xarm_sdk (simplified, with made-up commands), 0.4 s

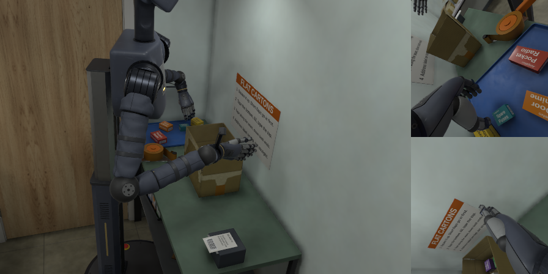R 410 -48 383, 3 100 -4, 95 -4 -32, 30, tips 56 104 74, 27 143 97, 4 154 102, -18 145 98, -40 125 83. L 210 631 125, 15 21 -97, -32 93 15, 59, tips 15 -10 125, 21 -84 125, 4 -83 126, -12 -84 122, -28 -86 109. Base. Camera 224 -1395 1153, 5 87 -50, 100 -1 8
right.set_servo_cartesian([409.7, -47.8, 383.2, -96.4, -71.3, 4.3])
right.set_gripper_position(263)
right.move_thumb(55.9, 103.6, 74.1)
right.move_index(26.9, 143.1, 96.8)
right.move_middle(4.1, 153.6, 102.1)
right.move_ring(-17.8, 145.0, 97.6)
right.move_little(-40.2, 124.7, 83.2)
left.set_servo_cartesian([209.6, 630.6, 125.0, 170.9, 11.7, -162.9])
left.set_gripper_position(522)
left.move_thumb(14.8, -9.5, 124.6)
left.move_index(20.7, -83.5, 125.4)
left.move_middle(3.7, -83.5, 125.5)
left.move_ring(-12.1, -84.1, 121.9)
left.move_little(-27.6, -86.2, 109.3)
base.move(0.0, 0.0, 0.0)

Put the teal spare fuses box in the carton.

right.set_servo_cartesian([409.8, -48.0, 383.2, -96.3, -71.3, 4.3])
right.move_thumb(56.5, 104.0, 74.4)
right.move_index(27.0, 143.0, 96.8)
right.move_middle(3.9, 153.6, 102.1)
right.move_ring(-17.8, 144.9, 97.6)
right.move_little(-40.2, 124.9, 83.2)
left.set_servo_cartesian([195.8, 662.3, 99.5, 168.0, 11.6, -163.5])
left.set_gripper_position(524)
left.move_thumb(14.6, -9.7, 124.6)
left.move_index(20.7, -83.4, 125.4)
left.move_middle(3.7, -83.7, 125.6)
left.move_ring(-12.1, -84.3, 121.9)
left.move_little(-27.5, -86.2, 109.3)
